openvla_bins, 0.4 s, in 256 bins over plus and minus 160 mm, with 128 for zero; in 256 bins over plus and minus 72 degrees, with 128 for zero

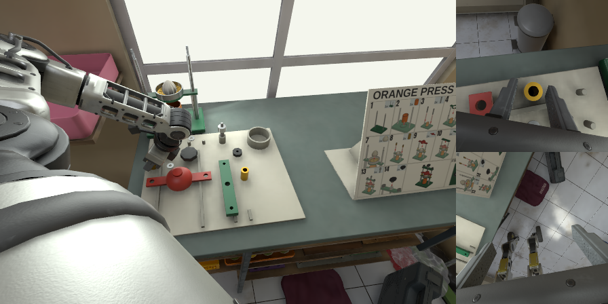R 466 -8 185, 0 67 75, 75 49 -44, 110. L -234 28 650, -56 45 70, 23 -72 65, 41. Base. Head 41 48. Camera 539, 0 -67 -74

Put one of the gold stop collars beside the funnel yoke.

128 128 128 128 128 128 255 128 128 128 128 128 128 2 128 128 128 128 128
